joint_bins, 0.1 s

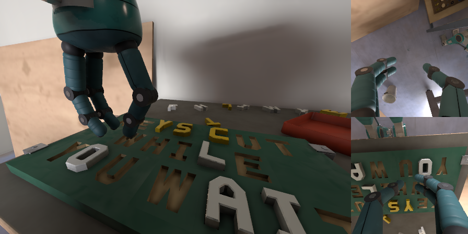R joints 125 14 -74 102 96 -88 26, 292 154 71, 0 1 -100, 1 100 1, 22, tips 0 -20 145, 12 19 147, -12 19 147. L joints 80 142 -76 98 -58 78 -139, 251 637 152, 0 0 -100, -43 -90 0, 56, tips 0 37 145, 12 -35 147, -12 -36 146. Torso joints 388. Base. Camera 183 32 133, 88 32 -34, 34 -94 0

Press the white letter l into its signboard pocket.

122 143 128 140 127 127 124 46 128 128 128 128 128 128 128 128 128 128 128 128 128 128 128 128 113 128 128 128 128 128 128 128 128 128 128 128 128 128
